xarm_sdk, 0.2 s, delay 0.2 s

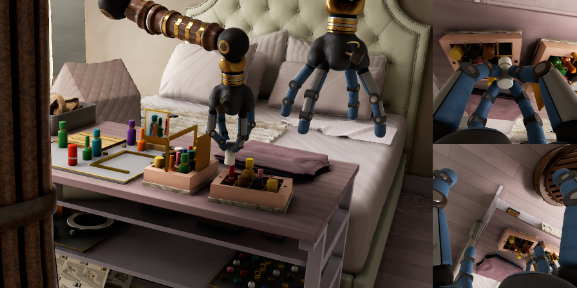R 414 -502 326, 0 0 -100, 0 100 0, 195, tips 0 -110 179, 109 0 179, 0 109 179, -109 0 179. L 544 -148 171, 19 9 -98, -91 38 -14, 23, tips 0 21 178, 21 0 179, 0 -21 178, -22 0 178. Base. Camera -594 -1002 553, 76 60 -26, 63 -77 6
right.set_servo_cartesian([413.8, -502.3, 325.7, 179.9, -0.1, 180.0])
right.set_gripper_position(850)
right.move_thumb(0.0, -109.6, 178.9)
right.move_index(109.4, 0.0, 179.0)
right.move_middle(0.0, 109.4, 179.0)
right.move_ring(-109.4, 0.0, 179.0)
left.set_servo_cartesian([544.1, -148.3, 171.4, -171.7, 8.6, -111.5])
left.set_gripper_position(100)
left.move_thumb(0.0, 21.3, 178.1)
left.move_index(21.0, 0.2, 178.7)
left.move_middle(0.2, -21.2, 178.0)
left.move_ring(-21.6, 0.5, 178.0)
base.move(0.0, 0.0, 0.0)

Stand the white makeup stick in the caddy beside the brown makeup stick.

right.set_servo_cartesian([413.9, -501.8, 325.9, 179.9, -0.1, 180.0])
left.set_servo_cartesian([545.0, -147.6, 126.3, -171.3, 8.2, -111.6])
left.set_gripper_position(34)
left.move_thumb(0.0, 7.9, 170.7)
left.move_index(-1.0, 1.2, 165.8)
left.move_middle(0.1, -1.2, 166.9)
left.move_ring(-2.1, -0.3, 167.4)
base.move(0.0, 0.1, 0.0)
